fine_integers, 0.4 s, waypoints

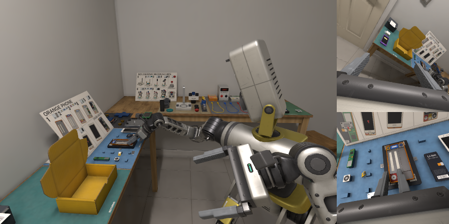R 282 -610 817, 56 -53 -63, -69 -73 0, 21. L 427 41 1034, 56 -71 -42, -57 -70 43, 110. Camera 686 258 1322, -58 -74 -34, -78 62 -2
28239,-61006,81650,23994,-9505,11397,2098,42740,4103,103409,21397,-4421,10713,11000

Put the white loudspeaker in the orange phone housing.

31456,-58751,83347,23986,-9495,11409,3299,42741,4094,103408,21397,-4423,10713,11000
